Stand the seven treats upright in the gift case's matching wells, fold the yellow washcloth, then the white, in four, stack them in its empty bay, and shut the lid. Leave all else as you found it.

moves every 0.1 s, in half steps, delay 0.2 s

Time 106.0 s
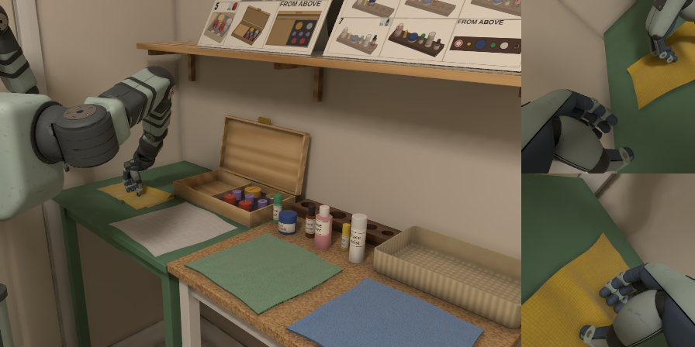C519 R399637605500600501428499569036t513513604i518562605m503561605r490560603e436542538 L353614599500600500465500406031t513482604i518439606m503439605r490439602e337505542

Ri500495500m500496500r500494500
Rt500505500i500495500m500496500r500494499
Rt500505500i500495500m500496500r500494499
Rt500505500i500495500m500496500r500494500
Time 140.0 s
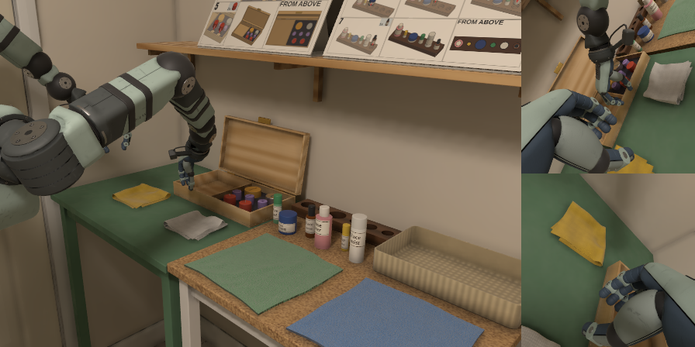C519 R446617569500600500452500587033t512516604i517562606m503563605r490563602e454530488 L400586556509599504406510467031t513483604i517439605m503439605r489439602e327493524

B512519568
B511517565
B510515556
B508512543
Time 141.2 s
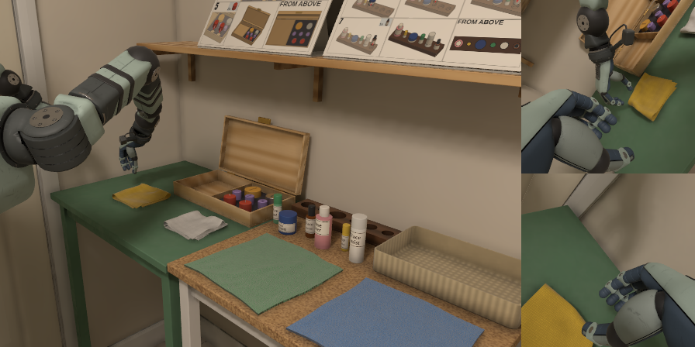C519 R398617602500600500428500569033t512516604i517562606m503563605r490563602e429530528 L358587576508599506420510441031t513483604i517439605m503439605r489439602e297492524

hold
R500516500
R500536503
R500556507
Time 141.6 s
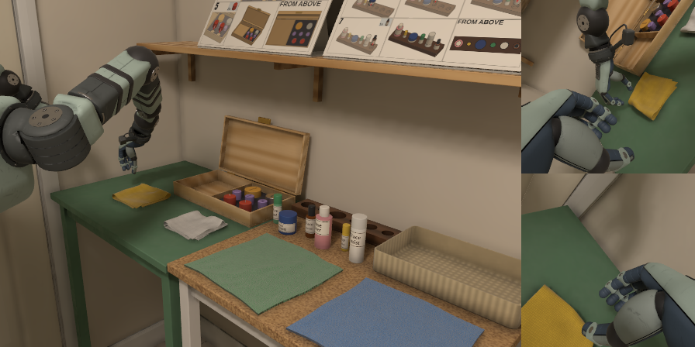C519 R398617603500600500428500569033t512516604i517562606m503563605r490563602e429530528 L358587576508599506420510441031t513483604i517439605m503439605r489439602e297493524

R499566509
R499560504
R500544500
R500532500
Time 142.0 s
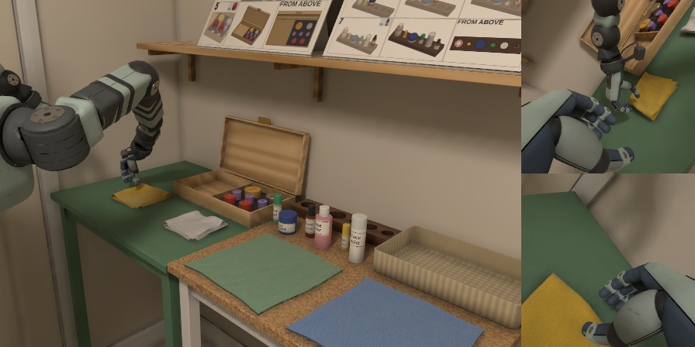C519 R398630604500600499428501569033t512516604i517562606m503563605r490563602e428538532 L358587576508599506420510441031t513483604i517439605m503439605r489439602e297493524

R498526499
R500516497
hold
hold
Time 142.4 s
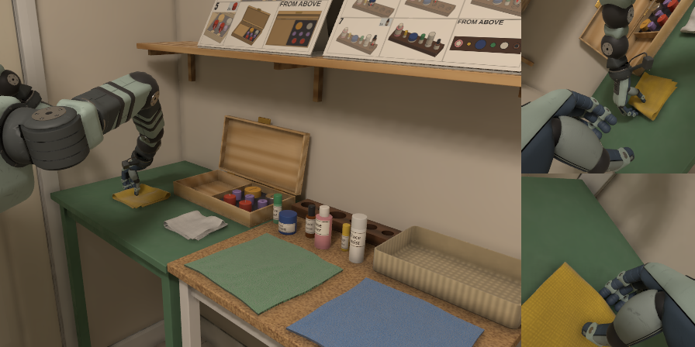C519 R398636605500600500428500569034t512516604i517562606m503563605r490563602e427545533 L358587576508599506420510441031t513483604i517439605m503439605r489439602e297492524

L500500500
Rt501502500i500497500m500498500r500498500
Rt500505500i500494500m500495500r500495500
Ri500494500r500495500
Ri500493499m500495500r500495500
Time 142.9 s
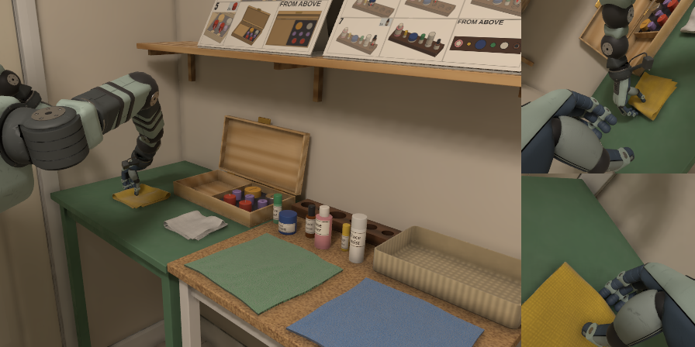C519 R398636605500600500428500569033t512516604i517561606m503562605r490562602e427545534 L358587576508599506420510441031t513483604i517439605m503439605r489439602e297493524

Rt500505500i500493500m500495500r500495500
Ri500494500m500495500r500495500
Rt500506500i500495500m500495500r500495500
Rt501506500i500494500m500495500r500495500
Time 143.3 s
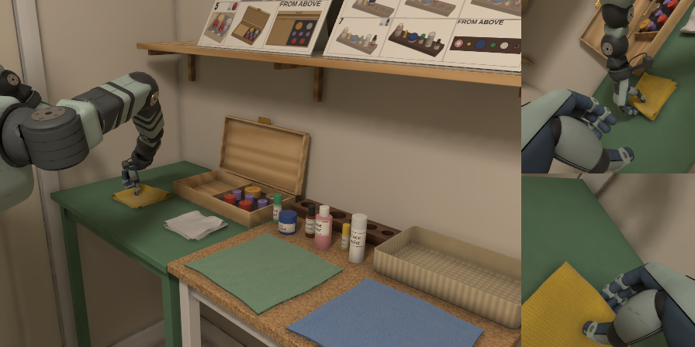C519 R398636605501600500428501569023t512518605i517553606m503555605r490556602e427545534 L358587576508599506420510441031t513483604i517439605m503439605r489439602e297493524

Rt501507500i500494500m500495500r500495500
Rt501503500i500493500m500495500r500495500
Ri500493499m500495500r500494500
Ri500493498m500495500r500494500
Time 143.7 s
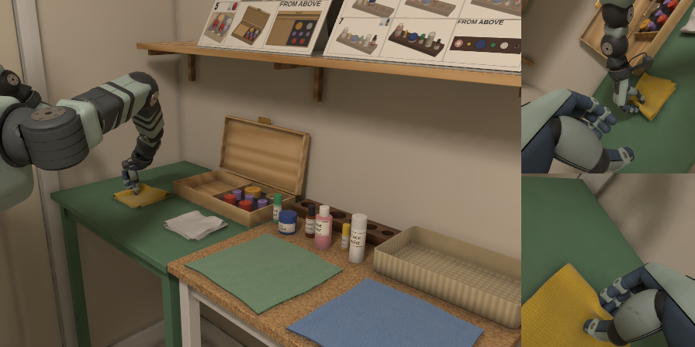C519 R398636605501600500428500569015t512520605i517547606m503550605r490550602e427545533 L358587576508599506420510441031t513483604i517439605m503439605r489439602e297493524

Ri500494498m500495500r500494500
Rm500495500r500494500
Rm500495500r500494500
Rt500506499i500501501m500498500
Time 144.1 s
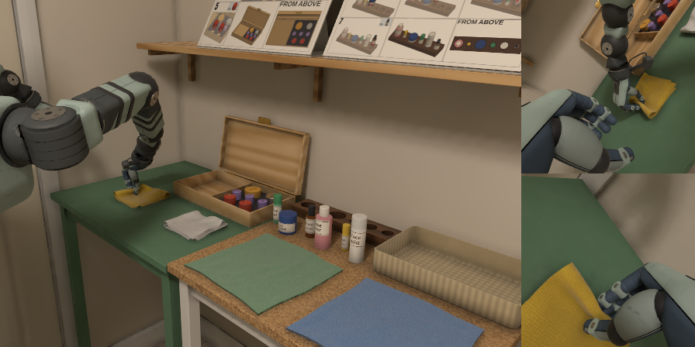C519 R398636605501600500428500569009t512520605i518539605m503544605r490543603e427545534 L358587576508599506420510441031t513483604i517439605m503439605r489439602e297493524

Rt501512498i500498500m500499499
Rt501518496i499495498m501497498r500499499
Rt502520495i499492497m501496498
hold
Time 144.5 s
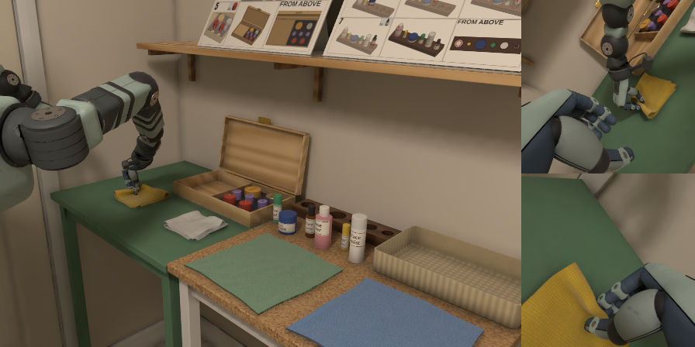C519 R398636605501600500428500569004t512523605i518539605m503541605r489538603e427545534 L358587576508599506420510441031t513483604i517439605m503439605r489439602e297493524

R501502496
R504484491499504502500t502518495i498491496m500495498
R510460485500510500500
R519426479502516501500
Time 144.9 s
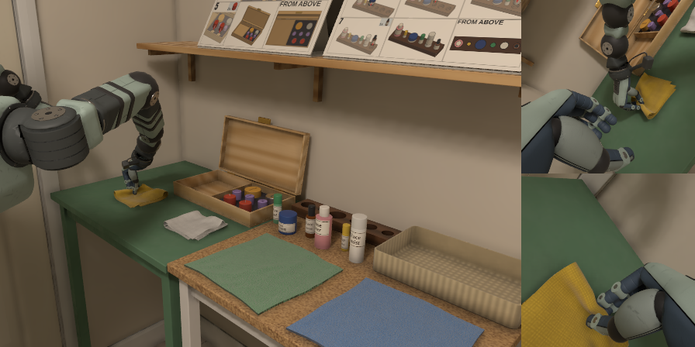C519 R398636604500600500428500569002t513526605i518540605m504540605r489538602e427545533 L358587576508599506420510441031t513483604i517439605m503439605r489439602e297493524

R524402473502520501500i500490496
R534394470500524500500
R538404468498528499500
R535436475498532499500
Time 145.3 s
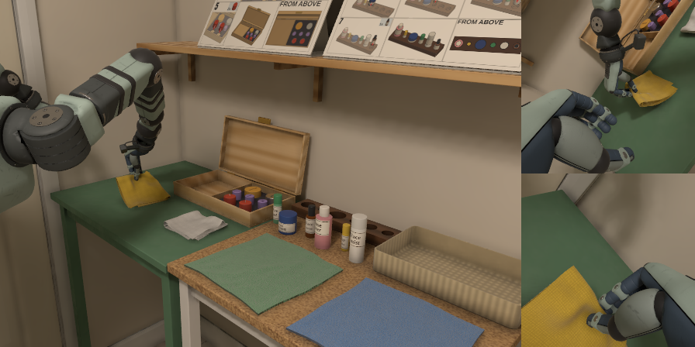C519 R402620600500600501437499578001t513527605i517540605m504540605r489538602e431531528 L358587576508599506420510441031t513483604i517439605m503439605r489439602e297492524

R529466484500536500500t501518494m500495497e514470473
R526486487500538500500e510482483
R528492485499538502500
R529494484500536500500
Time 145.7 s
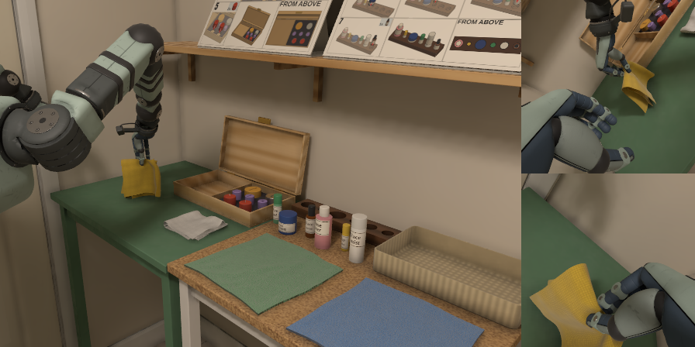C519 R410608596500600500459500591001t513526605i519539605m504540605r489538602e434517519 L358587576508599506420510441031t513483604i517439605m503439605r489439602e297493524

R530496485500538500500
R532498483500538500500
R532498483498538499500
R533498484498538499500
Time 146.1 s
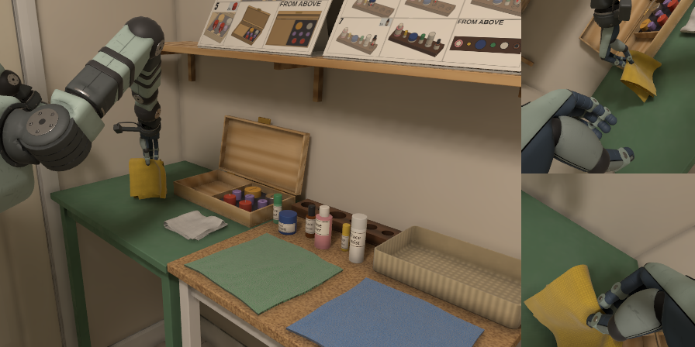C519 R416608593499600500485500599000t513527605i519539605m503540605r489538602e435514516 L358587576508599506420510441031t513483604i517439605m503439605r489439602e297492524

R532500486500538500500
R533500484500538500500
R533498484500538500500
R532498483500538500500
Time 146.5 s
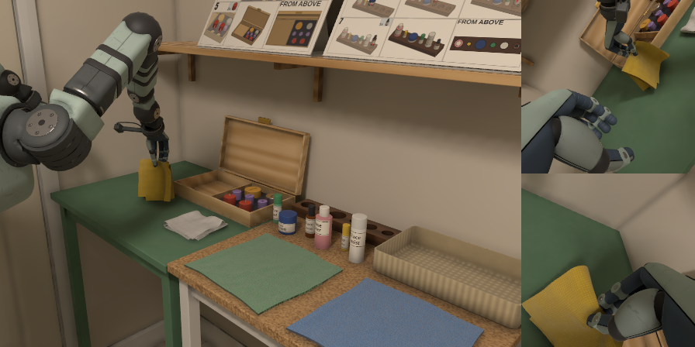C519 R423608590499600500513500599000t512527605i519539605m503540605r489538602e434512514 L358587576508599506420510441031t513483604i517439605m503439605r489439602e297492524

R532500483500538497500
R532498483500538497500
R532498483500538500500
R533498484500538500500
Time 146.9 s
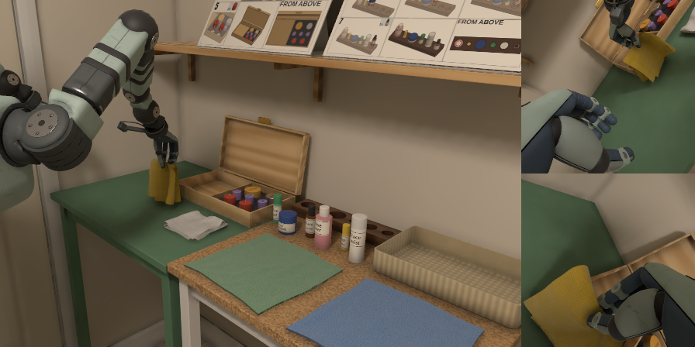C519 R430608587500600500540500592000t512527605i519539605m503540605r489538602e432510514 L358587576508599506420510441031t513483604i517439605m503439605r489439602e297493524

R530500485500536500500
R524500487500530500500
R516500492500520500500
R508498496500510500500
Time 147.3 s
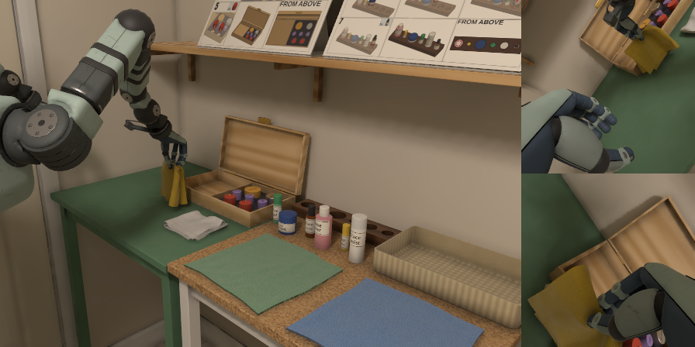C519 R437607584500600500563500578000t512527605i519539605m503540605r489538602e430510515 L358587576508599506420510441031t513483604i517439605m503439605r489439602e297493524

R502498497
hold
hold
hold
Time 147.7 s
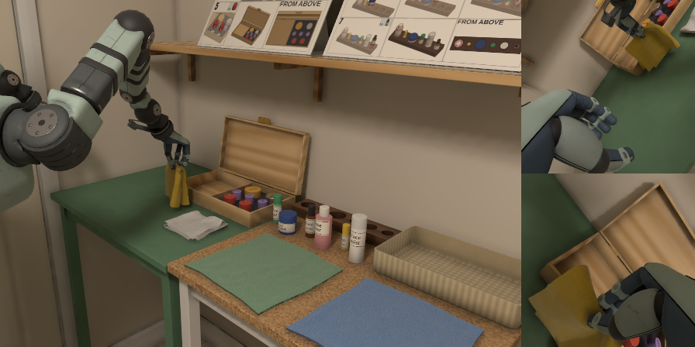C519 R439607583500600500568500573000t512527605i519539605m503540605r489538602e430510516 L358587576508599506420510441031t513483604i517439605m503439605r489439602e297493524

hold
hold
hold
R513510509501500498500
